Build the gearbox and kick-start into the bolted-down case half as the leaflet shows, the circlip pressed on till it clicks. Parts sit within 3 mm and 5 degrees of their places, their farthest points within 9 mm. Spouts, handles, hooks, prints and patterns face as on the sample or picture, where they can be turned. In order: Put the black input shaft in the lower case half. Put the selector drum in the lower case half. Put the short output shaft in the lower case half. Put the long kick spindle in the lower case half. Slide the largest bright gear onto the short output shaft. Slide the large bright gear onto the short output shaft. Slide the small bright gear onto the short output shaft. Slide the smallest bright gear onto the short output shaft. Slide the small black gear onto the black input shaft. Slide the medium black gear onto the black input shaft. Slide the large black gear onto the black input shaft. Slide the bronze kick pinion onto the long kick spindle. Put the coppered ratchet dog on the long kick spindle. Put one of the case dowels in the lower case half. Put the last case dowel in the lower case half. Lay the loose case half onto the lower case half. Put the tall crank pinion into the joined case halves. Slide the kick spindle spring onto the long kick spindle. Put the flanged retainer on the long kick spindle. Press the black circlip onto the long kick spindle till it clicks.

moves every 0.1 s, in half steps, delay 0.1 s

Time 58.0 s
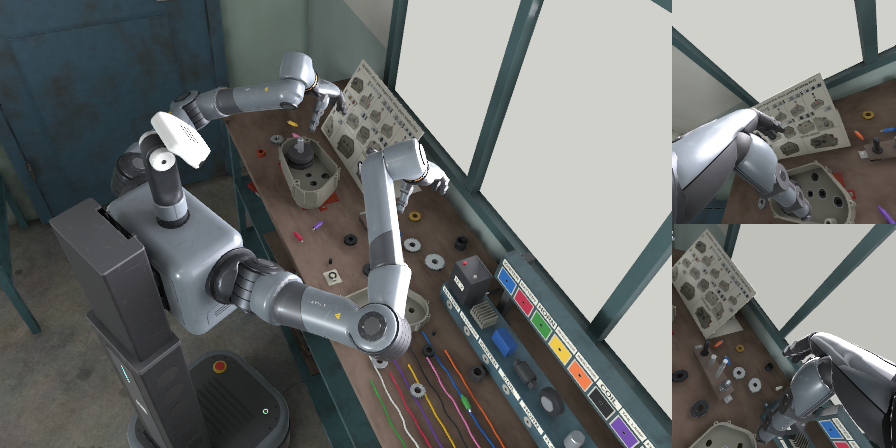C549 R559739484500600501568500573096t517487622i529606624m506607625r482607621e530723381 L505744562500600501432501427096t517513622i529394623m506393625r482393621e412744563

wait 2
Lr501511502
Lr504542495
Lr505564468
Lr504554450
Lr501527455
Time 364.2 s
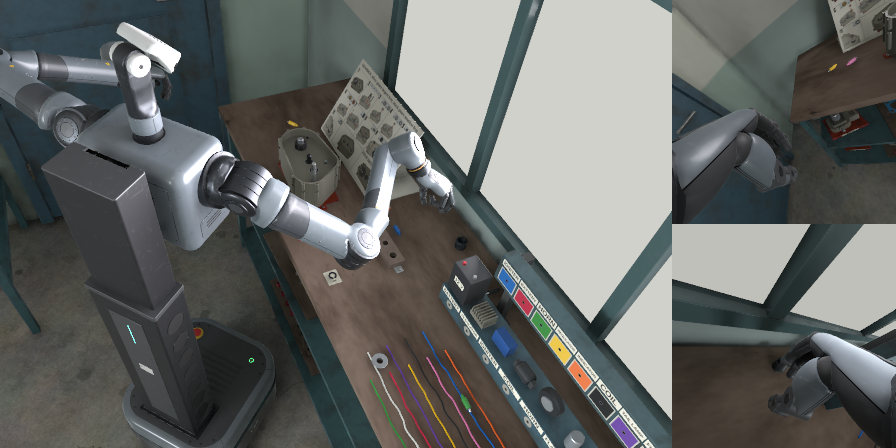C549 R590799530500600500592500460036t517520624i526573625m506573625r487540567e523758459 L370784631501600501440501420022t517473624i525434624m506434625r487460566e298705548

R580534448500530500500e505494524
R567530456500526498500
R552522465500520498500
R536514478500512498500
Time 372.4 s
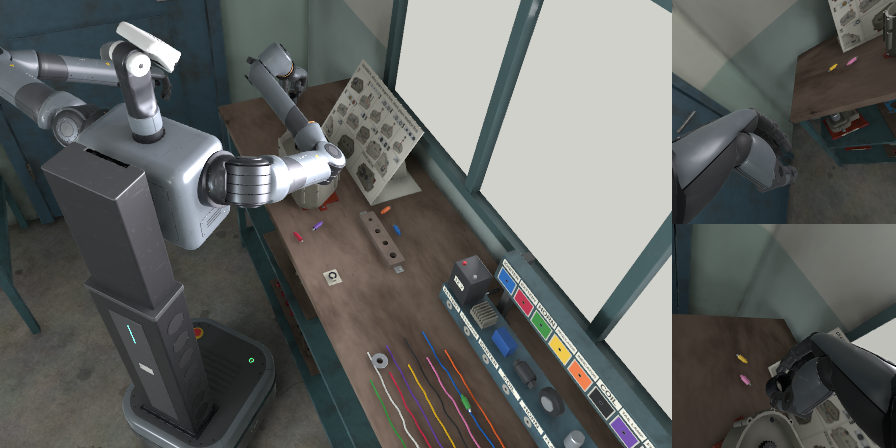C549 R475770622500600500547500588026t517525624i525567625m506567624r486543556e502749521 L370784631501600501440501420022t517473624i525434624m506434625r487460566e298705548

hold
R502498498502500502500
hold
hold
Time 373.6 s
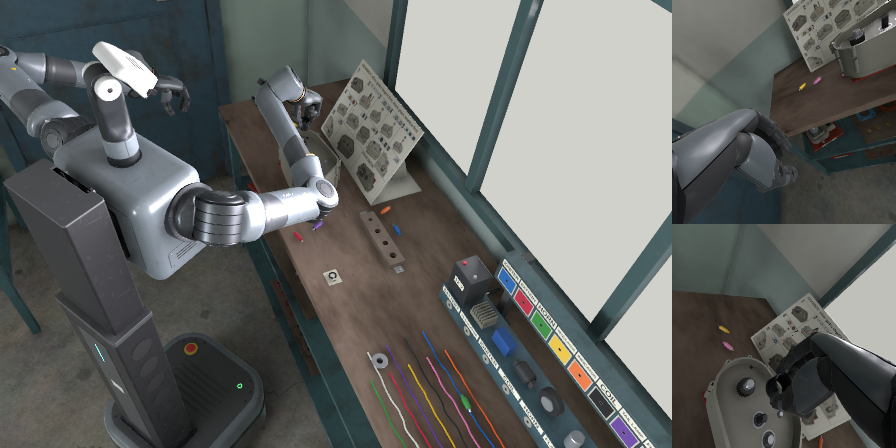C549 R492769580499600501564500577026t517525624i525567625m506567624r486543556e496749477 L392783612501600501424501435022t517473624i525434624m506434625r487460566e303704547

B460502452
L499504506 B472501467
R503504508 B486501484
R501504508498500500500 L499504506
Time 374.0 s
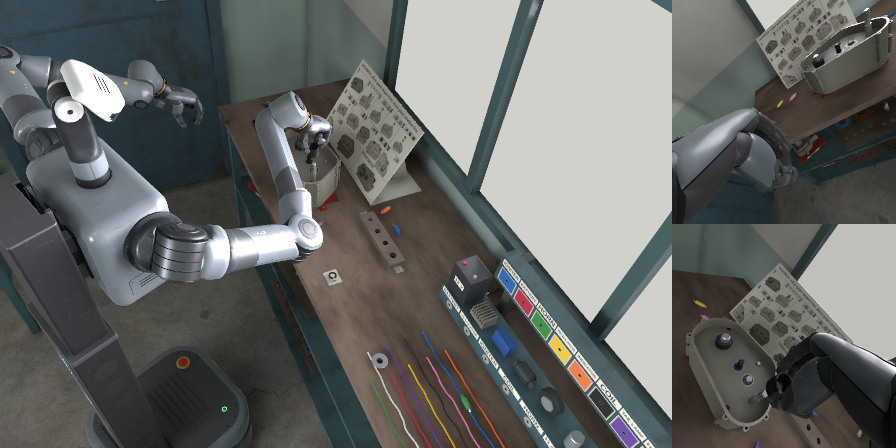C549 R496769558500600501572499569026t517525624i525567625m506567624r486543556e489749455 L400783601501600501417502444022t517473624i525434624m506434625r487460566e306704547

hold
hold
hold
hold
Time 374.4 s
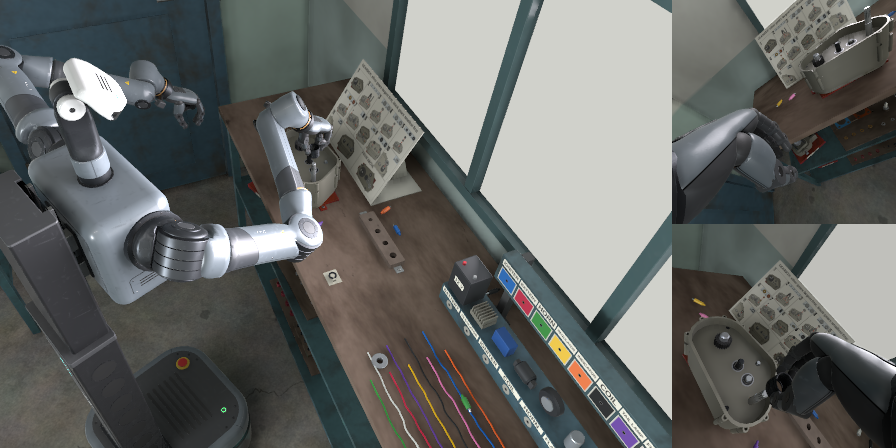C549 R496770560500600500572500569026t517525624i525567625m506567624r486543556e489749456 L400784602501600500417501444022t517473624i525434624m506434625r487460566e305705546

L500496496
hold
hold
hold
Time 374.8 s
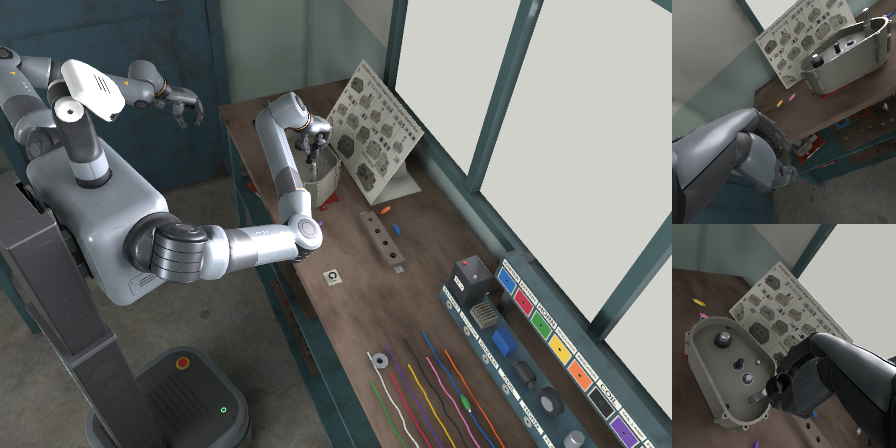C549 R496770560500600500572500569026t517525624i525567625m506567624r486543556e489749456 L400784602501600500417501444022t517473624i525434624m506434625r487460566e305705546

R502500500500502500500 B500500500
R504500502
R502502502500502498500
R500502502
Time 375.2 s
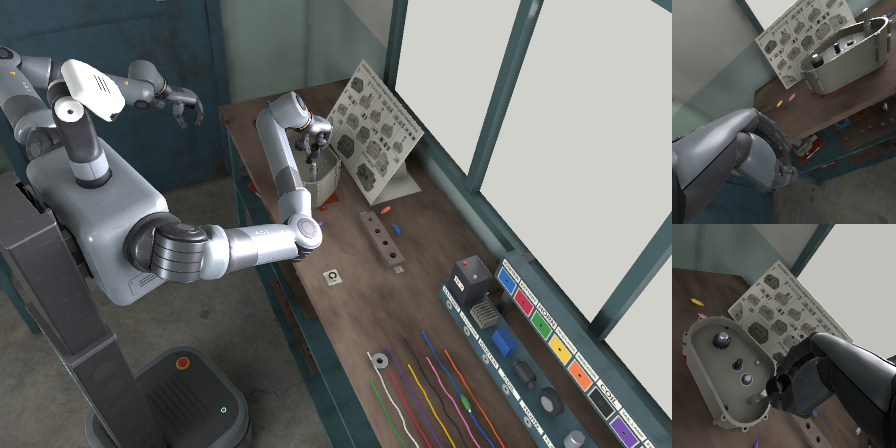C549 R497770560500600500573500568026t517525624i525567625m506567624r486543556e489749456 L400784602501600501417501444022t517473624i525434624m506434625r487460566e305705546

hold
hold
hold
R502514500
R502528502
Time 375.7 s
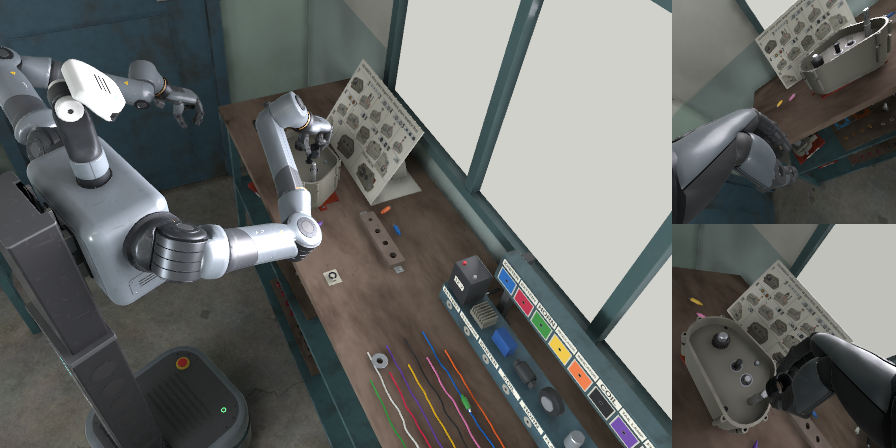C549 R497770561500600500573500568026t517525624i525567625m506567624r486543556e489749456 L400784602501600501417501444022t517473624i525434624m506434625r487460566e305705546

R500534502
R500532502
R500524500
R500514498
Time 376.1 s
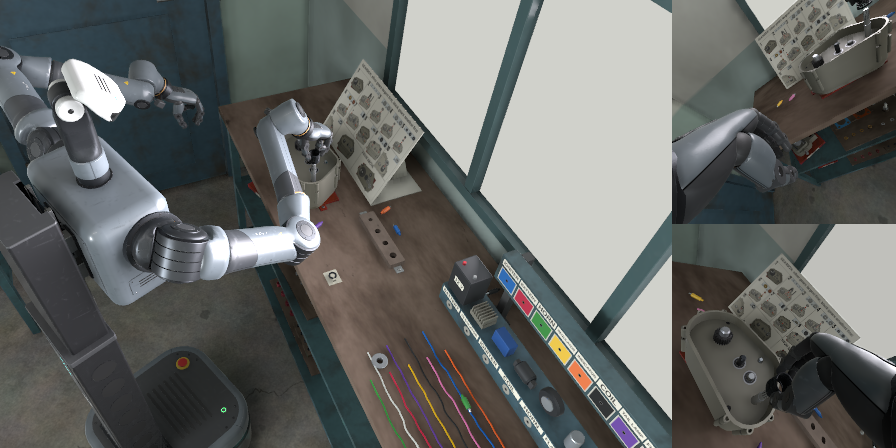C549 R497778561500600500573500568026t517525624i525567625m506567624r486543556e487752455 L400784602501600500417501444022t517473624i525434624m506434625r487460566e305705546

R500508498
R500508500
hold
hold
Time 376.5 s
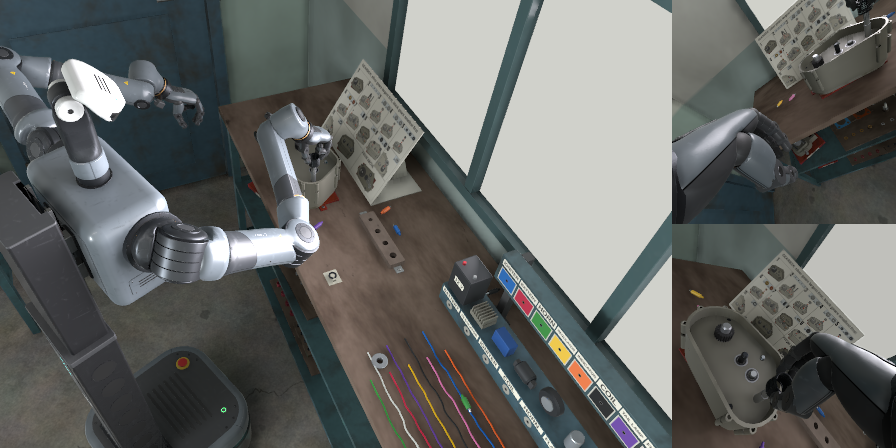C549 R497780561500600500573500568026t517525624i525567625m506567624r486543556e487752455 L400784602501600501417501444022t517473624i525434624m506434625r487460566e305705546

hold
R500514500
R500532500
R500548500
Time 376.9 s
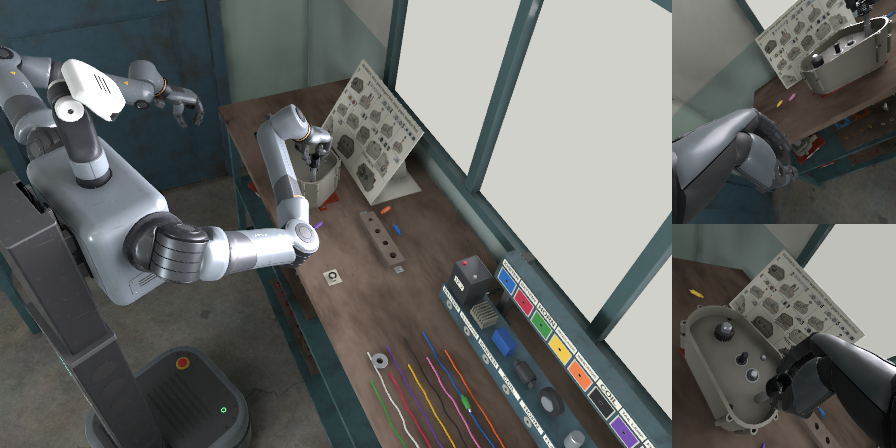C549 R497782561501600500573500568026t517525624i525567625m506567624r486543556e487754455 L400784602501600501417501444022t517473624i525434624m506434625r487460566e305705546

R500552500
R498548500
R498538498
R500526500502500500500
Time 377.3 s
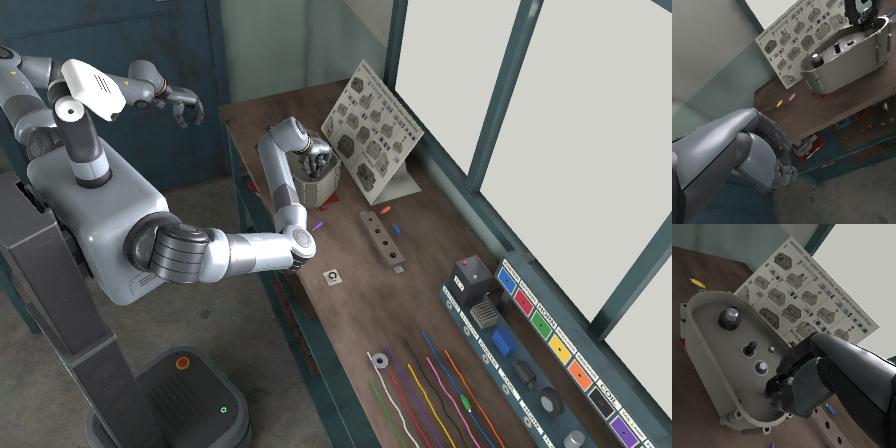C549 R497793561500600500573500568026t517525624i525567625m506567624r486543556e485757454 L400784602501600501417501444022t517473624i525434624m506434625r487460566e305705546

R500518500
hold
R500502498
hold
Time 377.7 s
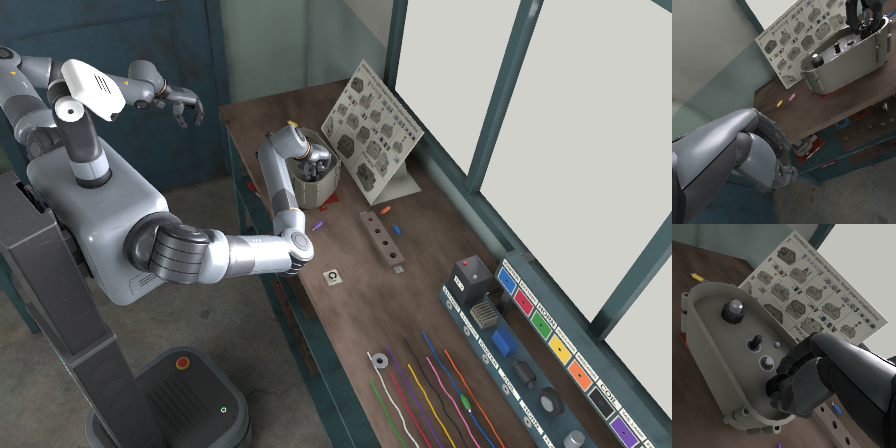C549 R497796561500600500573499568026t517525624i525567625m506567624r486543556e484758453 L400784602501600500417501444022t517473624i525434624m506434625r487460566e305705546

hold
hold
R502500500t501507499i500496499m500497499
Rt500501500i500499500m500499500
R500500500t500499500i500501500m500501500
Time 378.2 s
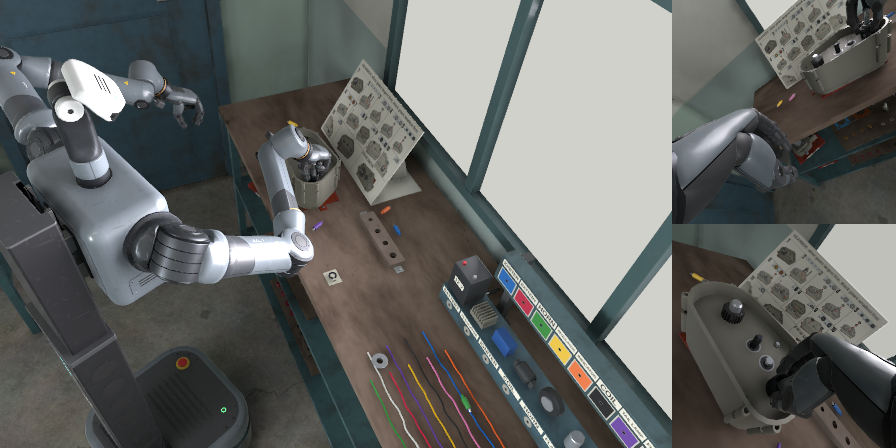C549 R497796561501600500573499568026t517524624i525567625m506567624r486543556e484758453 L400784602501600501417501444022t517473624i525434624m506434625r487460566e305705546

Rt500499500i500502500m500502500
Rt500498500i500503500m500503500
Rt500498500i500503500m500503500
Rt500496500i500504500m500504500
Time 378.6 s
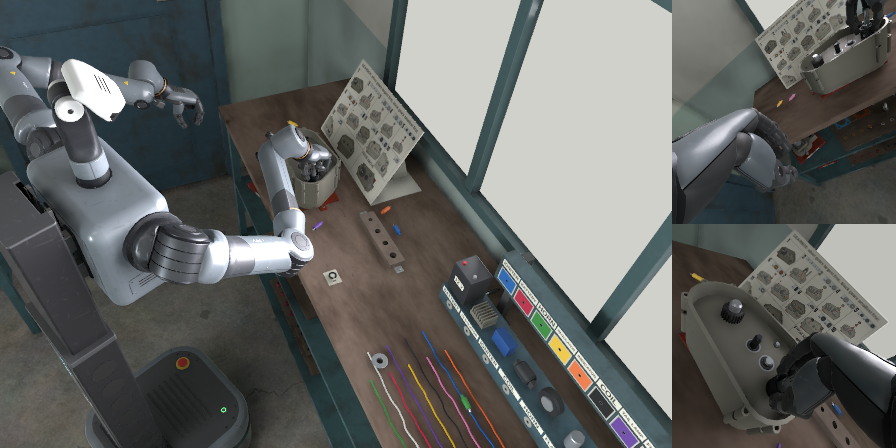C549 R497796561501600500573499568031t516522624i526569625m506570625r486543556e484758453 L400784602501600501417501444022t517473624i525434624m506434625r487460566e305705546

Rt500498500i500504500m500502500r500499503
Ri500502500r500497506
Rt500501500r500498507
R500496500t500499500i500501500m500502500r500498507
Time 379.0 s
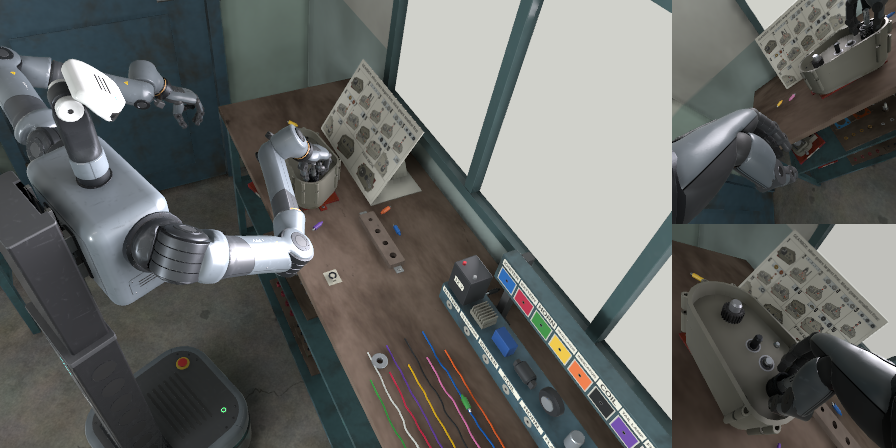C549 R497796561501600500573499568037t516520624i526573625m506573625r487541560e484759453 L400784602501600501417501444022t517473624i525434624m506434625r487460566e305705546

R500476500t500494500i501507500m500507500e508486503
R502452498t500493500m500507500r500500503
R504430485500498502500
R510420469500496500500r500500501
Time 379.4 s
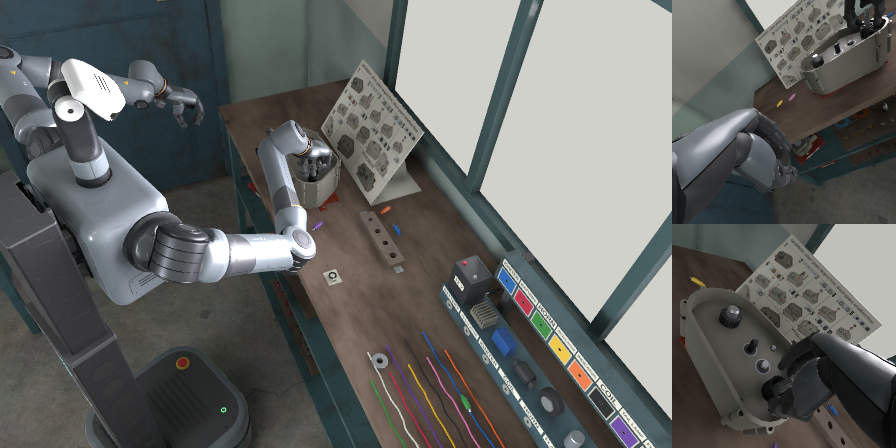C549 R497789561500600500573499569047t516515624i526579625m506579625r487540566e487755453 L400784602501600500417501444022t517473624i525434624m506434625r487460566e305705546

R521446439498494500500m500501500
R528482412498490500500
R532508399500490500500e532516397
R532520399500490500500
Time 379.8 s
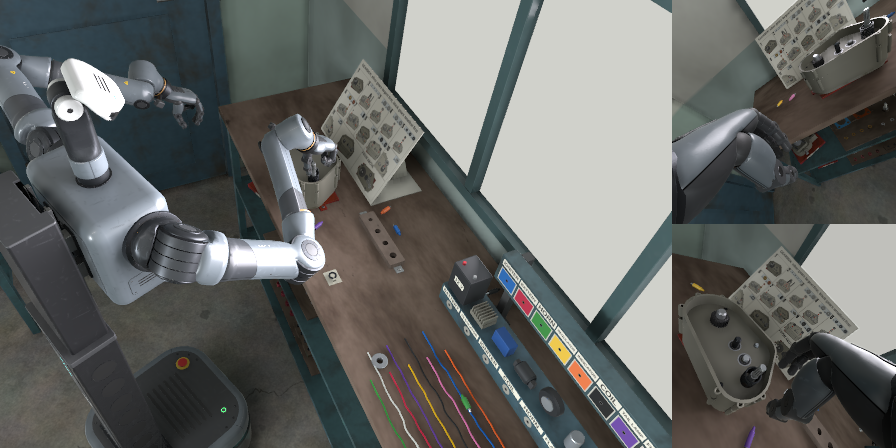C549 R502780546501600500569499573050t516513624i527580625m506580625r487540566e494757436 L400784602501600500417501444022t517473624i525434624m506434625r487460566e305705546

R530524402498490502500
R529524404498490502500
R528524402498488500500
R530524402500488500500
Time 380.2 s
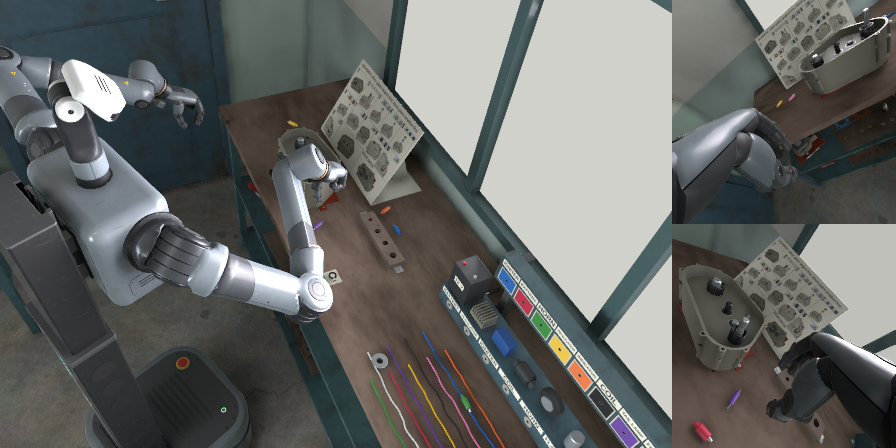C549 R509785524500600500563500578050t516513624i527580625m506580625r487540566e495758412 L400784602501600500417501444022t517473624i525434624m506434625r487460566e305705546

R531522404500490500500
R531522404498490500500e488468397
R530524402498490500500e484458397
R531524404498490500500
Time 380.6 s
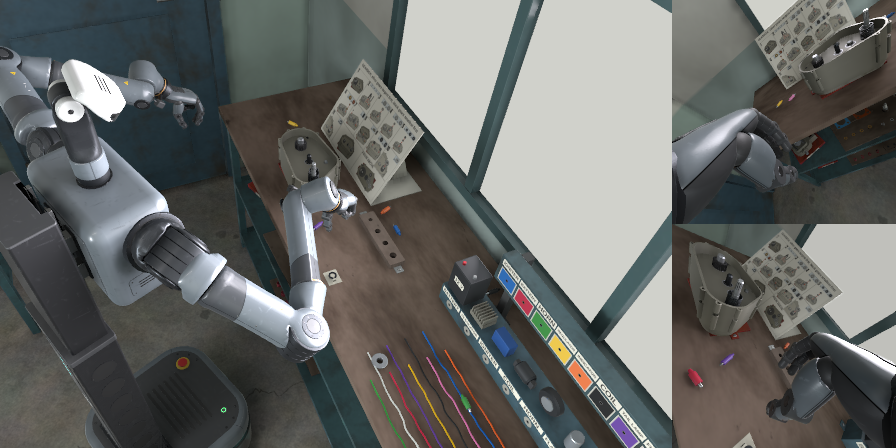C549 R516790502500600500556499583050t516513624i527580625m506580625r487540566e492752389 L400784602501600500417501444022t517473624i525434624m506434625r487460566e305705546

R529524404500490502500
R529522404500490502500
R530522402498490500500
R531524404498490500500
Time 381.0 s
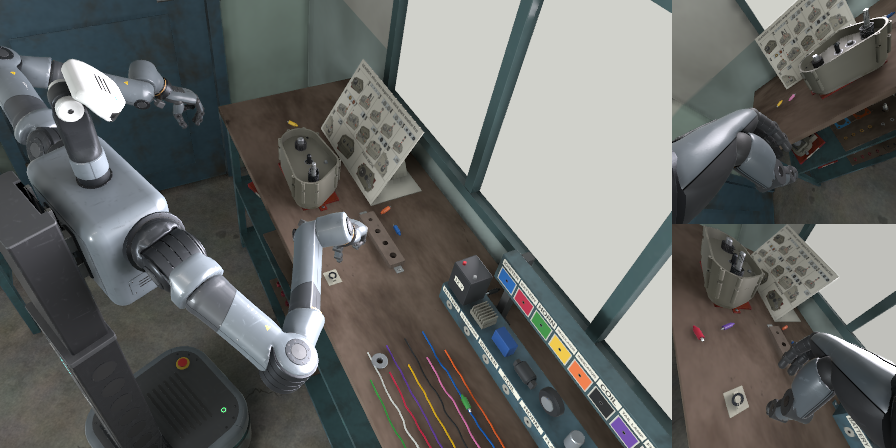C549 R522795480500600500549500587050t516513624i527580625m506580625r487540566e485739370 L400784602501600500417501444022t517473624i525434624m506434625r487460566e305705546

R531524404500490500500
R531524404500490500500
R530524402498490500500
R530524402498490500500
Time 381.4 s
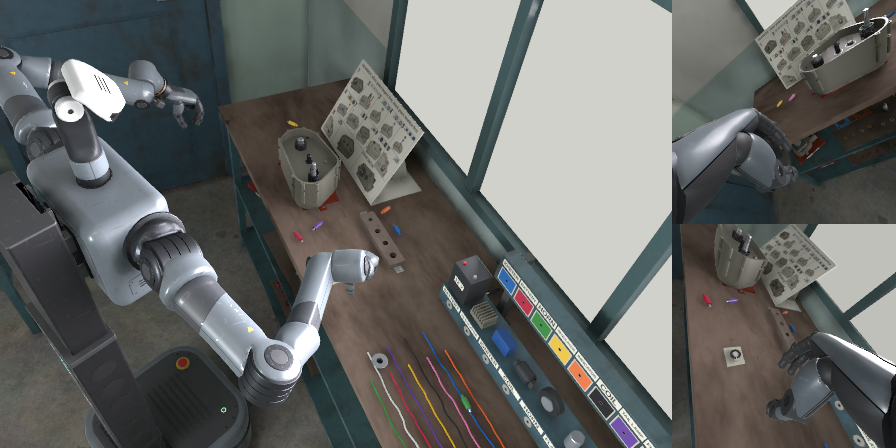C549 R529800459500600501542499591050t516513624i527580625m506580625r487540566e479723360 L400784602501600500417501444022t517473624i525434624m506434625r487460566e305705546

R530524402498490502500
R530524402498490502500
R529522406500490500500
R526522412500490500500
